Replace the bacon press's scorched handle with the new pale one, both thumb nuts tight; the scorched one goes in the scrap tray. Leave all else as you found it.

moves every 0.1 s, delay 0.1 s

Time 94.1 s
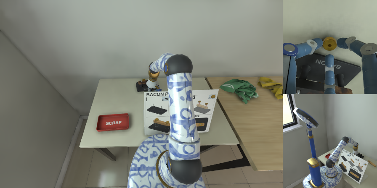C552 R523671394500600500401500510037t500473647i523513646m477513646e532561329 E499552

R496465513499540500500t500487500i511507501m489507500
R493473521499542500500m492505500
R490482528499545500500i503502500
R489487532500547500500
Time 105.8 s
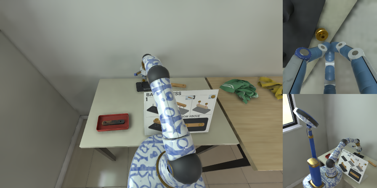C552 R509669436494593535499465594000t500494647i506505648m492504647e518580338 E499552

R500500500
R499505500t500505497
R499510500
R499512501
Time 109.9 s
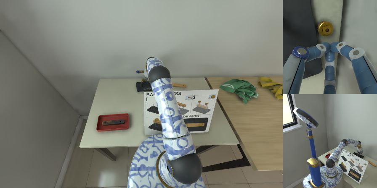C552 R516674435494593535546471584000t500493646i506505647m493504646e520582339 E499552

R499510501501496499500
R498509501501496498500
R495505500
R491502500
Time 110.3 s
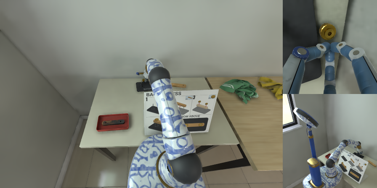C552 R515678435494593535541470586000t500493646i506505647m493504646e519584340 E499552

R489501500
R488500500
R488500499
R487500499
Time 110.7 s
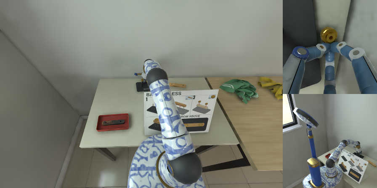C552 R511678435494593535541470586000t500493646i506505647m493504646e517585340 E499552

R487500500t500504499
R488499500t500506497i492495495m507497496
R488499500t500510495i488492492m511494493
R488500500t500508497i490493494m509495495
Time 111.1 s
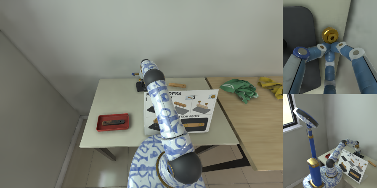C552 R506678435494593535540470586000t500494646i506505647m493505646e514586339 E499552

R488500500t500508497i490493494
R488500500e491504498
R488500500e491505498
R489500500i489492494
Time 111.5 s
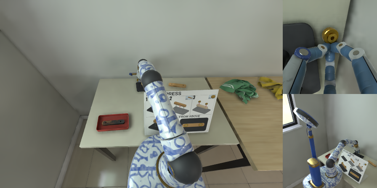C552 R501678435494593535540470586000t500495647i505505647m493505646e511587339 E499552

Rt500508496i489491494m509494495
hold
R500500499
hold
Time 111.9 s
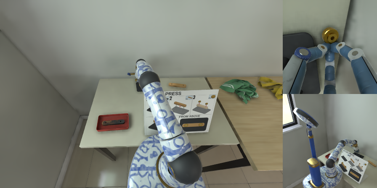C552 R498678435494593535540470586000t500495647i505505648m493504647e509588339 E499552

Rt500510495i487491491m511494493
Rt500512494i485489489m514492491
R497499502500495499500t500514493i483488488m516491490
R494499503501490497500t500515491i481487486m517490488
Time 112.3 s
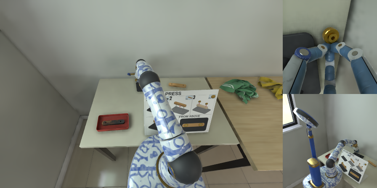C552 R498678435494593535540470587000t500495647i504505648m493504646e510589339 E499552

R492500503502487495500t500514492i482487487m517490489
R490500502503486494500t500510495i488490491m511493493
R488500501502485494500t500508496i490491493m509495495
R488499500502485495500
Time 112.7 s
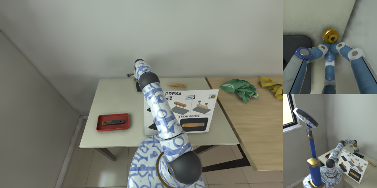C552 R494678436494593537520465591000t500495647i505505648m493504646e509590339 E499552

R488499499502486495500
R488499499503486494500
R487500498503485494500
R487500497502485494500
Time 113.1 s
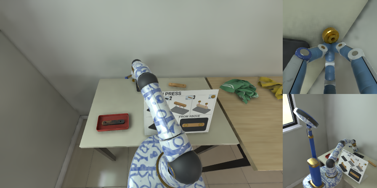C552 R489678436494592538500462592000t500495647i505505648m493504647e507590338 E499552

R488499496501485494500
R489499495501485494500
R489500495501485494500
R489500494501485494500
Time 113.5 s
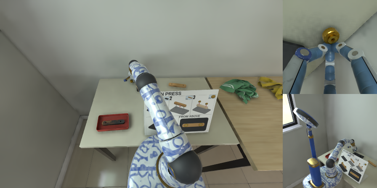C552 R484678435494592539473461588000t500495647i505505648m493504647e505589337 E499552

R490500493501485494500
R491500493501485494500
R491500492501485494500
R491500492501485494500
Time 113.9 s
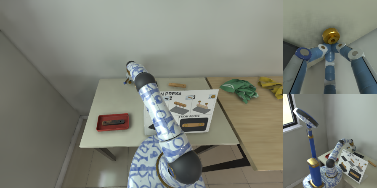C552 R479678432493592538451463579000t500495647i505505648m493504647e504588336 E499552

R491500491501485494500
R492500491502485493500
R494500490502485493500
R494500490501485494500
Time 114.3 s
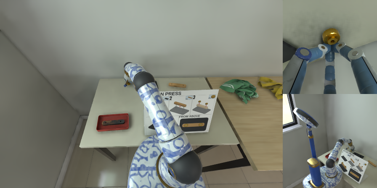C552 R476678428494592539432468566000t500495647i505505648m493504647e503584334 E499552

R495500488500487495500
R496500486500491496500
R497500484
R497500483500499499500
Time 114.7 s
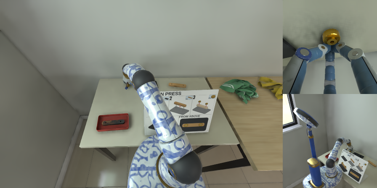C552 R474678423493592539420472553000t500495647i505505648m493504647e502580332 E499552

R498500482
R498500482
R498500482
R498499482
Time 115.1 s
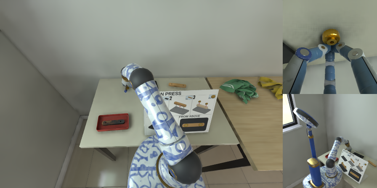C552 R473678416494592539420472553000t500495647i505505648m493504647e500576329 E499552

R497500482
R498500484
R499500490
hold
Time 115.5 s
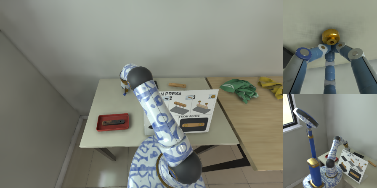C552 R472678409494592539420472553000t500495647i505505648m493504647e499571325 E499552

hold
hold
R500494502t500507496i491492493m508495495
R500489503t500496499i501498497m499501498
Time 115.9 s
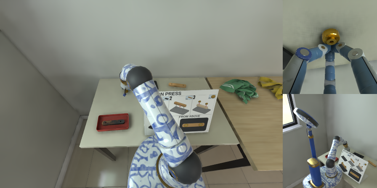C552 R472678408494592539420472553000t500495647i505505648m493504647e499570324 E499552

R500489503498507503500t500481500i515506499m487508500
R500493501495515506500t500477499i521510499m481511500
R500495501492525508500t500480500
R500494500490534510500
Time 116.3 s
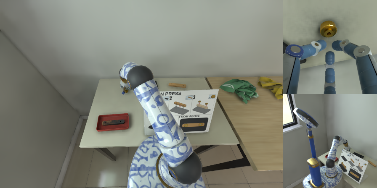C552 R472674409494593535431471566030t500476646i519511646m480512646e499570324 E499552

R499494500489541511500i505503500
R500494499488545511500
R499497497488547510500e487516502
R498499496488547508500
